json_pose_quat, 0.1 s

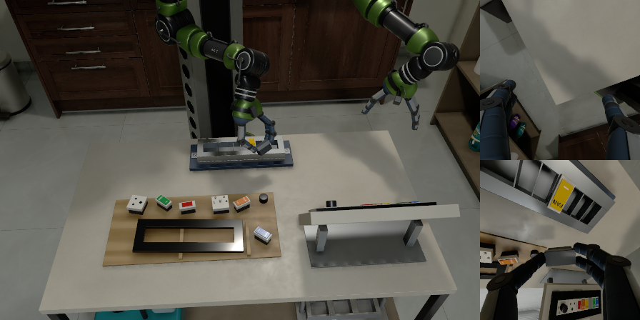R 497 -191 921, 38 17 -91, -7 99 16, 40, tips 0 -28 145, 12 28 147, -12 29 147. L 657 171 958, 0 0 -100, -86 -51 0, 126, tips 0 75 145, 12 -74 147, -12 -74 147. Base. Camera 1206 -717 1762, -59 37 -72, 55 83 -2
{"right": {"position": [0.497, -0.191, 0.921], "rotation": [0.198, -0.017, 0.976, 0.084], "gripper": 0.040, "thumb": [0.000, -0.028, 0.145], "index": [0.012, 0.028, 0.147], "middle": [-0.012, 0.029, 0.147]}, "left": {"position": [0.657, 0.171, 0.958], "rotation": [0.000, -0.869, 0.496, 0.000], "gripper": 0.126, "thumb": [0.000, 0.075, 0.145], "index": [0.012, -0.074, 0.147], "middle": [-0.012, -0.074, 0.147]}, "base": [0.000, 0.000, 0.000]}

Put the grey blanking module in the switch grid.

{"right": {"position": [0.478, -0.177, 0.921], "rotation": [0.109, -0.232, 0.965, 0.056], "gripper": 0.025, "thumb": [0.000, -0.006, 0.137], "index": [0.012, 0.007, 0.140], "middle": [-0.012, 0.009, 0.141]}}
